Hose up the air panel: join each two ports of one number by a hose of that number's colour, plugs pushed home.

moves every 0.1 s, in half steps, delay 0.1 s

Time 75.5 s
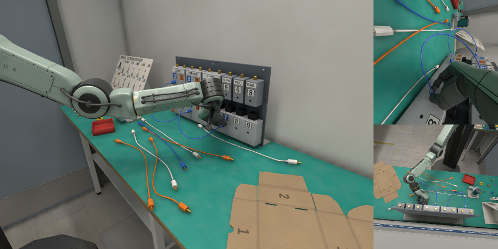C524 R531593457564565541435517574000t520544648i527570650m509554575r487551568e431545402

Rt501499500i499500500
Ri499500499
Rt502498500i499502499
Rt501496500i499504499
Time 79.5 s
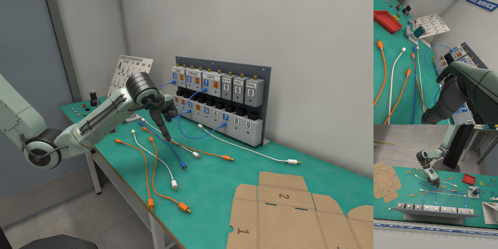C524 R477587441525594521501478597061t519500649i520607650m508553589r487549580e392580394

R448516560507526526500t500509497i501489485
R445514561507524528500t500510491i502491484
R448514560507524526500t501510486i502491489
R448516560507526526500t502510482i502491495
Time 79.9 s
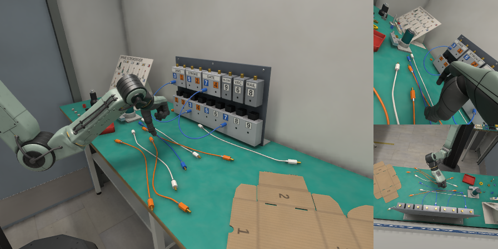C524 R464591455509597522525476594040t520513646i521592635m508553589r487549580e382584398

R446518559507526528500t502509488i501491499
R446516559507526526500t501509493i500495500
R448516560507526526500t500510498i500496500
R448516560507526526500t500508499
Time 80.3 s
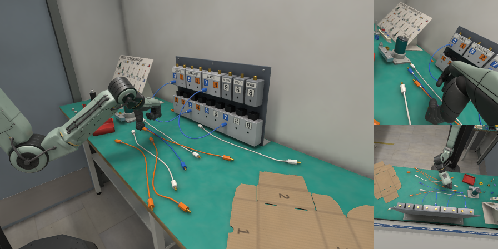C524 R452594468494596527548479585023t522525629i523581631m508553589r487549580e373587400

R449518558507526526500t500496502i501498499
R450520560507526526500t501502498i502492497m500500498r500500498
R455518564509526527500t500499500i500500501m499500500r500499500
R469520565507526526500t500505499i499502501m500500501r500500501
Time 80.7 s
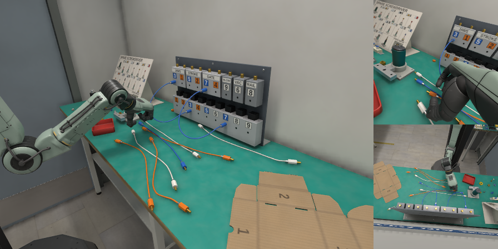C524 R438599484480591535569489571016t522529629i524576629m508553588r487549579e364588401

R495522564505524526500r500500501
R515520557505520521500
R526514540504512512500
R524508522502506505500
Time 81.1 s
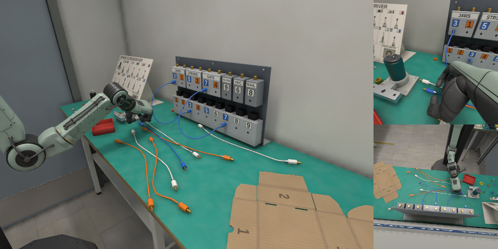C524 R437603496471586542581499559014t522533629i523580631m508553590r487548580e366588405

hold
R504500501
hold
hold
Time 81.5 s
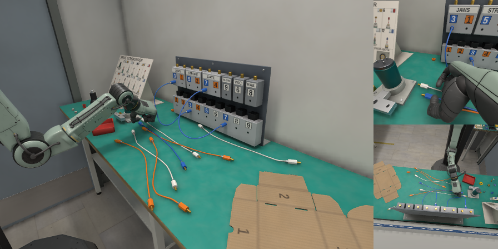C524 R440604499470585543582500557014t522533629i523580631m508553590r487548580e369587407

R494512504t500503500i500497500
R489524511500502500500t500505500i501495500
R487532512i501495500
R488534510501502498500i500496500
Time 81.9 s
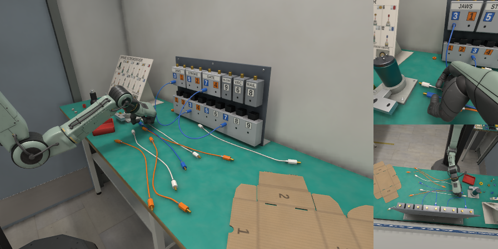C524 R438608501470585544583500556008t522537629i524576631m508553590r487548580e367587406

R493528506i500498500
R497518503500502500500t500501500
R500510500t500498499i500498499
Rt501501498i501495498m500500498r500500498
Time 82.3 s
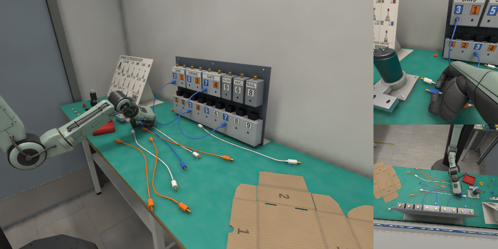C524 R438612502472585544583499555006t522538629i524574631m508553590r487548579e365588405

Rt500501500i500499500m499500500r500500501
Rt500501500i500499500m500500499r500501500
Rt500499501i500500501m500500501r500500501
Ri501496501
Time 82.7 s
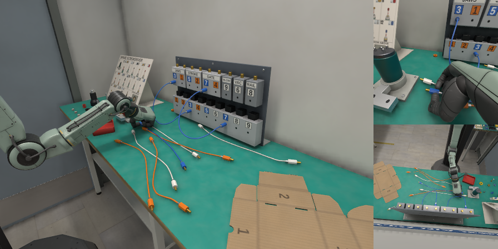C524 R438612502472585544583498555004t522539628i524572630m508553589r486549579e365588405

hold
Ri501495500
Rt500503500i500499499
Rt500507498i500496497m500500498r500500498
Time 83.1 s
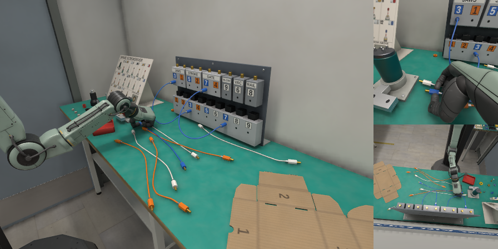C524 R438612502472585544583498555004t522537629i525568631m508552590r486548579e365588405

Rt501510497i501494496m500499496r500500496
R498504499t501510496i501492496
R496490499m500500496r500500496
R493470497500504504500m500500496
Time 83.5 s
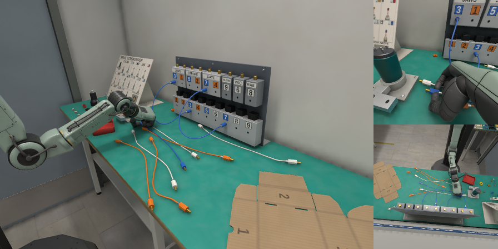C524 R438612502472585544583499556000t522540628i525568630m508552586r486549576e365588405

R481450487501514503500m500500496r500500497
R469440474500524500500m500500496r500501497
R462448458500532500500
R466456447499536502500m500500496r500501497
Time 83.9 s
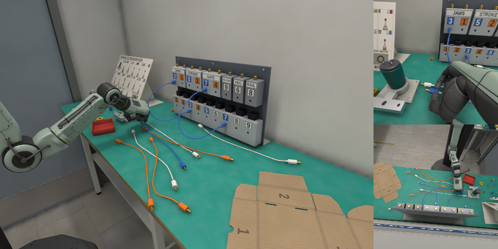C524 R433601498478585548590499544000t522540628i525568630m508552581r486549572e362589403

R491452445499536502500
R517442449497534501500m500501497r500501497
R531438452497534501500
R536438454497536501500
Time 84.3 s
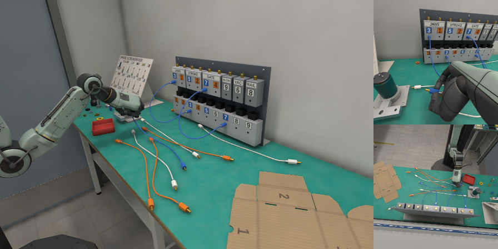C524 R434588485492585552599500515001t522540628i525568630m508553577r486550569e356590399

R536438454498536499500m500501499r500501498
R535436453498536499500
R536436454497536501500
R539436457497536501500
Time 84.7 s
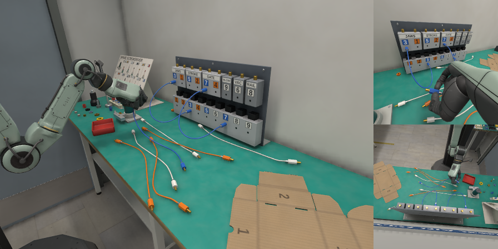C524 R442574475506585552599500487001t522540628i525568630m508554576r486551567e363588405

R549438467497538501500
R558442481498538499500
R567456504498536499500
R570470524497536501500
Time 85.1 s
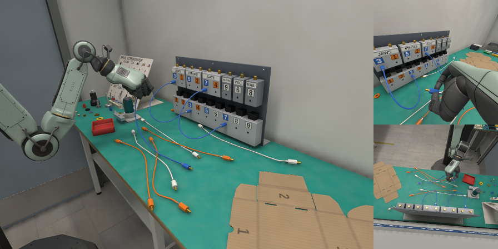C524 R453563470518586549593501464001t522540628i525568630m508554576r486551567e372585413

R570482541497536501500
R568492551498536499500
R566498557498538499500
R566502559498538499500
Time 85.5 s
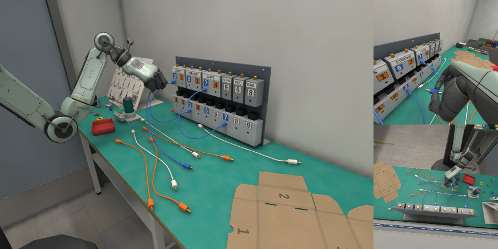C524 R471560480531586540578501437001t522540628i525568630m508554576r486551567e385574431

R562508557499534497500
R560512552499532497500
R555520548500530500500
R552526545500526500500
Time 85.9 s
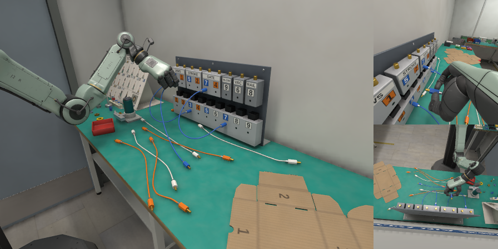C524 R483562490539587531562500421001t522540628i525568630m508554576r486551567e391566441

R545524538500518500500
R534516530501508498500
R522506517501502498500
hold
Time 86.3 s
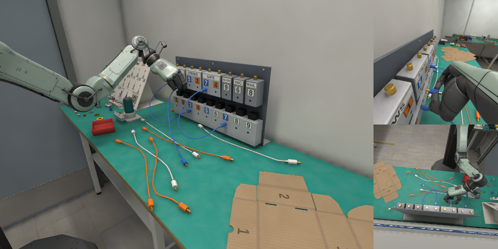C524 R492567498543587526552500415001t522540628i525568630m508554576r486551567e397556449

R502500501
hold
hold
R501502503t501512494i502489494r500500501
R504502506t501513494i502488494
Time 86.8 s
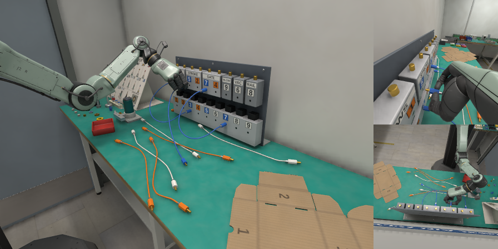C524 R492567498543587526552500415001t522540628i525568630m508554576r486551567e397556449

R506502507501500498500
R507500505t501509496i502491496m500500499r500501500
R507498505t500506498i501494498r500501499
R507498505
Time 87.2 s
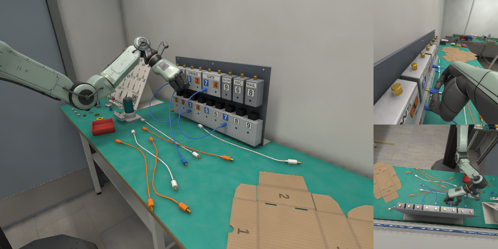C524 R494567499543586526552500415001t522541629i524568631m508554576r486551568e398555449

R505500504t501505498i501495498
R502500505i501495497
R504500506t501508496i501492495m500500501r500499501
R505500508t502511495i502490494
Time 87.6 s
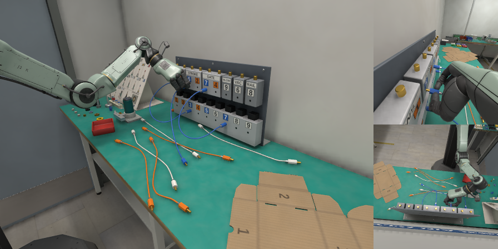C524 R495567500543586526552500415002t522540629i525568631m508554575r486552567e398554450

R509502510t502513494i503488493
R510500512t502514493i503486492
R512500513t502516492i503484491
R513500516t503518491i501482489
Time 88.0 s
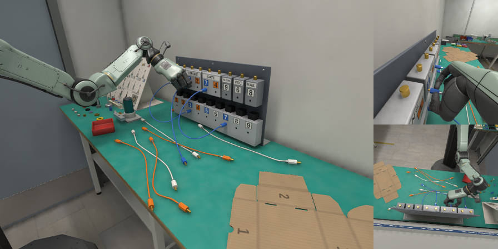C524 R496567501544586526552500415001t521541628i527568631m508554576r486551568e399552451

R513500516t505519490i502480487
R514502514
R514502514t505519490m500500499
R510502512i504480488
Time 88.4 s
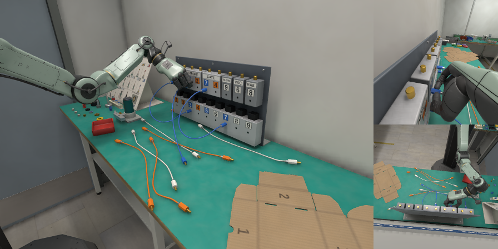C524 R497567503544586526552500414000t519542627i525569631m508554576r486551568e400550452

hold
R510502512
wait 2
R506502507
R501500503
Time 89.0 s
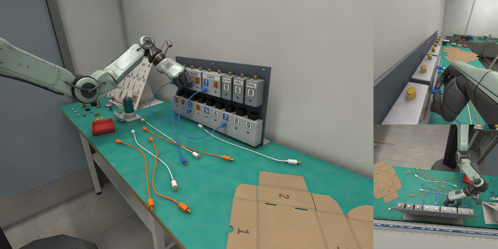C524 R498567503544586526552500415000t518542627i524569631m508554575r486551568e400550452

R496500499
R494500498t504514493i503485491
R494500498t501505498i501495498
Rt499500499i500501500
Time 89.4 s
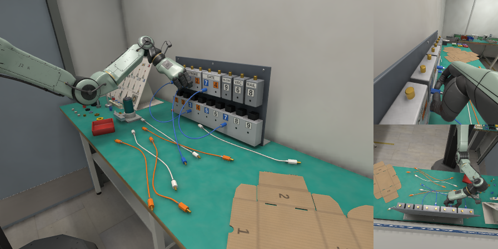C524 R497567502544586527552500415000t520542628i524568631m508554575r486551568e400551451

Rt499499499
Ri500501500
Rt499499500i500501500
Rt499497500i499503499
Rt501494501i499508499m500499504r500499503
Rt502495501i499508499m500499507r500498507
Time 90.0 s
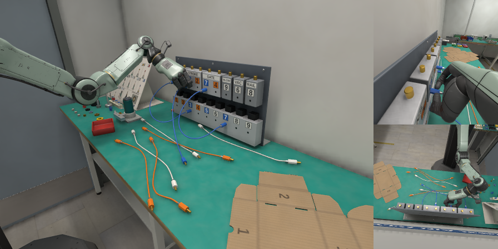C524 R497567502543586526552500415005t518539627i524572631m508554575r486551568e400551451

Rt503497501i500504499m500501508r500497508
R499498497t502500501m500500507r500498508
R491486490i500498500m500500507
R479474482499498502500t501501500r500500503
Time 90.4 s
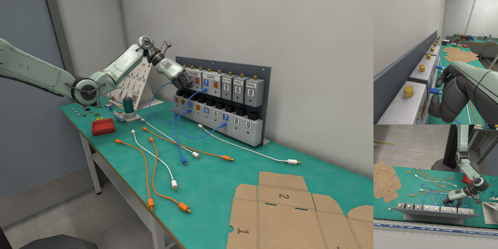C524 R496566502543586526552500415011t521535629i524578630m508553585r486548577e399552451

R461472468492492504500m500499504
R444476456483488506500r500500501
R439488452476484508500
R443496458474482507500
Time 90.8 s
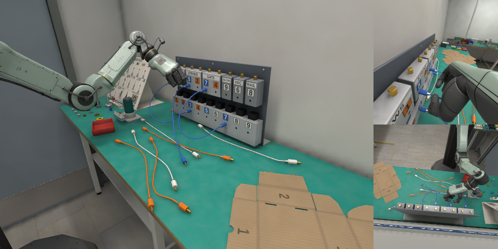C524 R488561495540589523557496418009t522536629i523577631m508552589r486548579e396557448

R467502475481488506500
hold
R501502498
hold
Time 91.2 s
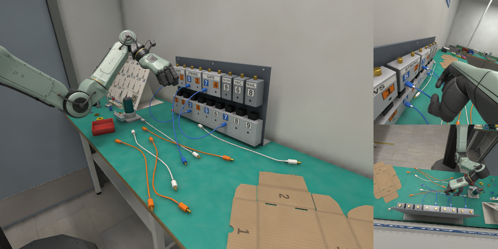C524 R480561489535593515564488424009t522536629i523577631m508552589r486548579e392561446

hold
R500498500t501496505i499505507
Rt501483516i497520517
Rt501466520i496537518
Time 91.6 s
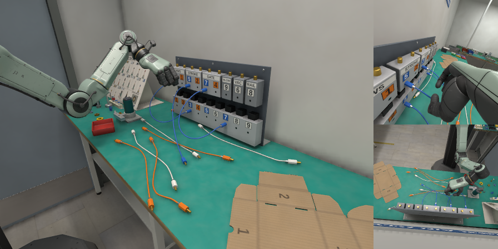C524 R480561489535593515564488424010t522536629i523578632m508552589r486548579e392561446

Rt498458514i498537511
Rt499468504i500528501
Rt497483499
Rt498493498
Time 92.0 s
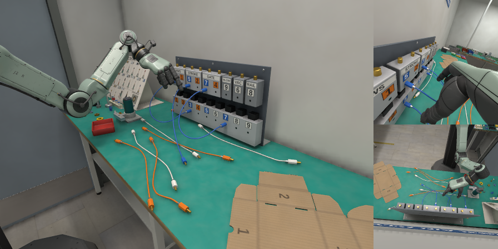C524 R480561489535593515564488424077t522491649i520622649m508552590r486548579e392561446

Rt498497499
R495500496t499505501i499498501
R475500480488492504500t499509501i499495501
R454502464476482508500t500512501i500492501
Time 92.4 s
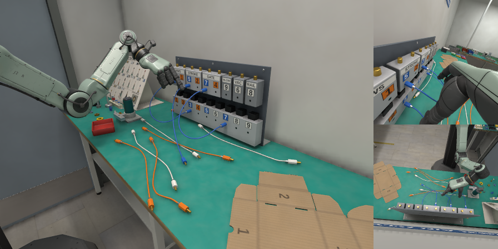C524 R479561488534593514565487425079t519490648i520623649m508552590r486548579e391563445

R443502458471478508500t500511500i500490501
R441502457471478508500t500511500i500490500
R445504454471480510500t500511500i500490500
R452506450471480510500t500511500i500489500
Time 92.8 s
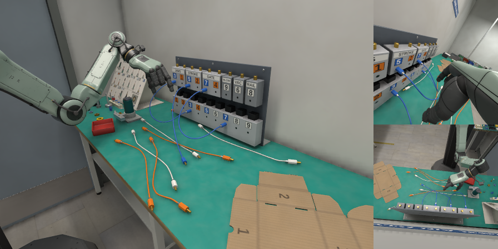C524 R468561479528596501576478438060t519503649i520612650m508552590r486548579e386568442

R470514444471480510500t500511500i500489500
R489524438471480510500t500511500i500489500
R510530438469480510500t500510500i500489500
R528534442469480510500t500509500i500489500
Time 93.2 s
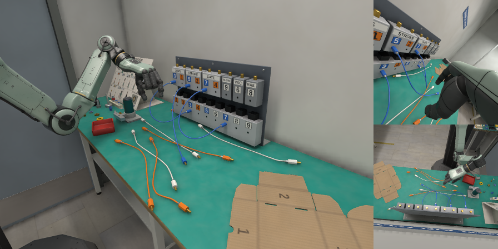C524 R461564466522596483586473456041t519516649i520599650m508552590r486548579e380574434

R537536447471480510500t500509500i500489500
R540538449471480508500t500509500i500489500
R540536451471480508500t500509500i500495500
R540536451471480508500t500503500i500495500
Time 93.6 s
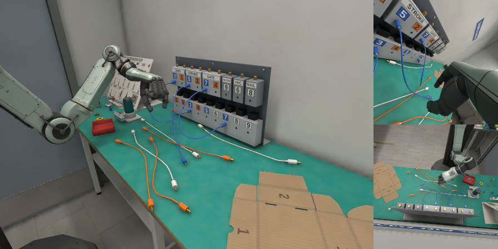C524 R469573452519591462594472480021t519528649i520584650m508552590r486548579e380579425

R542536451474478507500t500503500i500496500
R542538450474478507500t501503499i501494499
R540538449471480508500t501512497i502486497m500500497r500501497
R540540451471480508500t500501500i500498500m499500500r501500500
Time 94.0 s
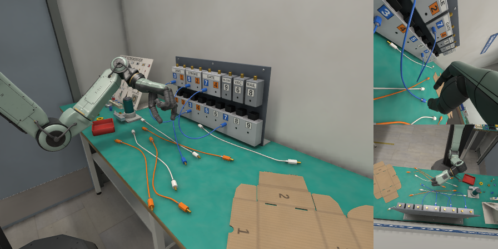C524 R477580442520584449597476498015t519532649i520580650m508552590r486548579e380581419

R537544452472478507500t501506499i501494499m500500498r500500499
R534546455472478507500t500495502i499507502m500500502r500500502
R528550459474480507500i499505501
R523550466476482506500
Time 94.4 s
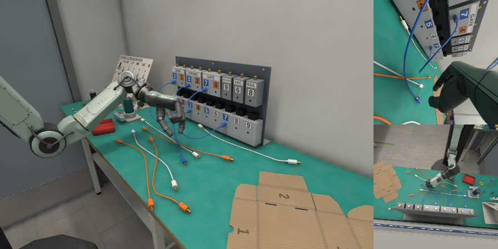C524 R487590429524570433597486520008t520536648i521575650m508552589r486548579e378583412

R513546477483488504500
R505538487493494502500
R500520494
R499506497500498500500
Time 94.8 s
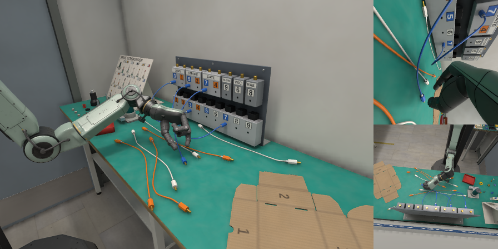C524 R490598424527564428595491528013t520534649i520579650m508552590r486549580e376584410

R500500500
hold
R501502498t499504500i500498500
R504510489t500506500i501494500
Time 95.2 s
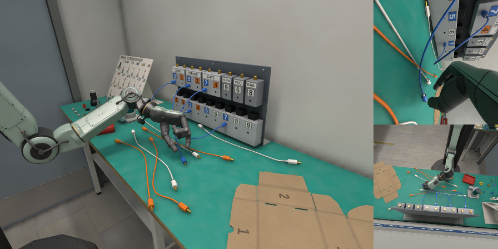C524 R490599424528564428595491529013t520534649i520579650m508552590r486549580e375585409

R506520479500502500500
R508530473t500504499i500497499
R509532476t501508498i501493498m500500498r500500498
R504528484t500501500i500499500m500501500r500499500
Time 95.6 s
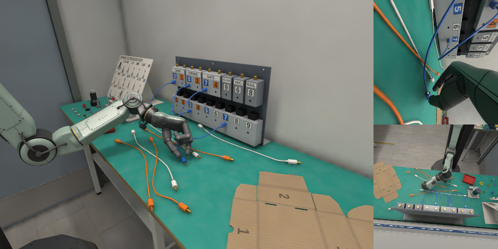C524 R491604419527564428596492528004t520540649i521573650m508552590r486549580e375585407

R500520494t500499500
Ri500503501m500500501r500500501
Rt500503499i500497499m500500499r500501499
R500504500t501507498i501493497m500499496r500500496
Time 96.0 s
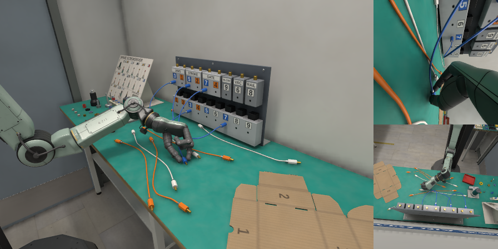C524 R491608418527564428595491528002t519541648i521573650m508553590r486548579e374586406

Rt502512497i502488496r500500496
R500500500m500500496
R500484500t503512497m500500496r500500497
R500464500500496500500i502489497m500500496r500500497
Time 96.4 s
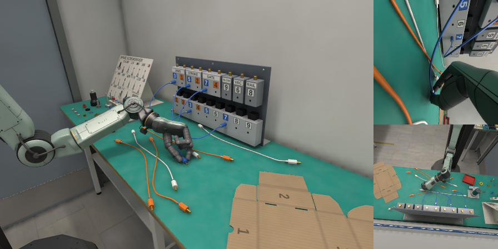C524 R491607418527564428595492528000t519543648i522571649m508552585r486548575e374586406

R498444499500484500500m500500496r500500497
R493436497500474500500i502488496m500500496r500501497
R482446504498468499500
R469462514497464501500t502512496m500500496r500501497
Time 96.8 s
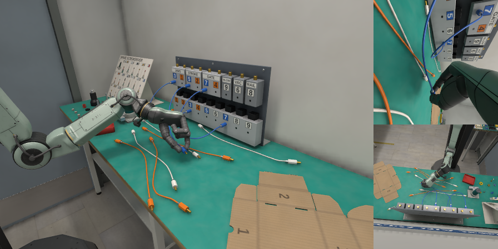C524 R491595418537564433590491542000t519543648i522571650m508553580r486549572e372586404

R458480527497464501500
R454490538497464501500m500501497r500501497
R452494544499464502500
R454494545499464502500
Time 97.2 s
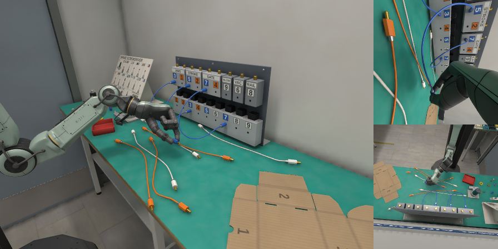C524 R482591425554563444575493565000t519544648i522571649m508553576r486550568e362589399

R454494543499464502500r500502499
R454494543499464502500
R455496545497464501500
R459496547497462501500
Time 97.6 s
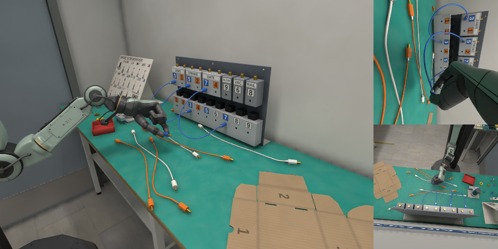C524 R471589437568562462552495586000t519544648i522571649m508554576r486552567e352590394

R466496551499462502500
R478496554499464502500
R494498557499464502500
R511500557499462502500
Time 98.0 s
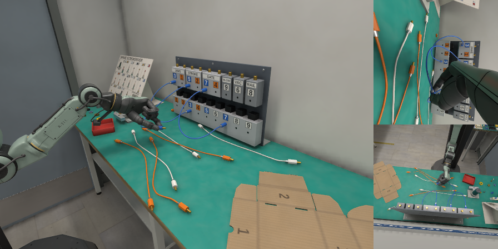C524 R466588450576562482526497597000t519544648i522571649m508554576r486552567e352590393

R527502553499462502500
R538504546499464502500
R547504541499464504500
R553504537499462502500
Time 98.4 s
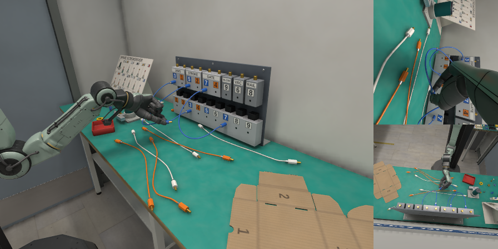C524 R474589461578563502498498600000t519544648i522571649m508554576r486552567e363589398

R554506533499462502500
R555506529499464502500
R559506526499464502500
R560508522499462502500
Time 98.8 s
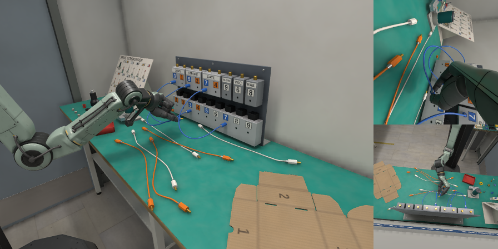C524 R484590468574563521474499596000t519544648i522571649m508554576r486552567e376586401

R563510513499462502500
R564512505499464502500
R561512503497470501500
R557510506497474501500
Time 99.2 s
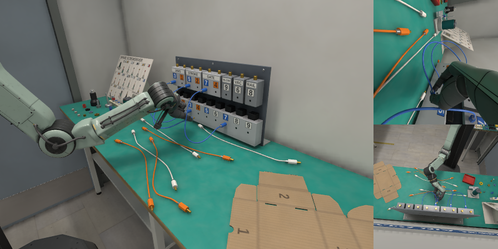C524 R498593472565565540448499585000t519544648i522571649m508554576r486552567e397576404

R550508510500482500500
R539504515500492500500
R523504513
hold
